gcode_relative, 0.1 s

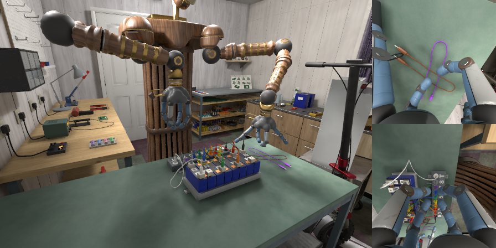R 450 -184 248, 0 0 -100, -71 70 0, 31, tips 0 -25 179, 25 0 179, 0 25 179, -25 0 179. L 513 335 66, -1 0 -100, -87 50 1, 24, tips 0 22 163, 143 0 160, 0 -22 163, -146 0 157. Base. Camera 1189 -501 529, -84 42 -33, 45 90 1

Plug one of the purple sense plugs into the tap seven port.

T1 G91 G1 X-0.3 Y0.5 Z0.2 A0.0 B0.0 C0.0 S30.4
T2 G91 G1 X19.4 Y-1.2 Z3.5 A-0.2 B0.0 C-7.0 S23.9
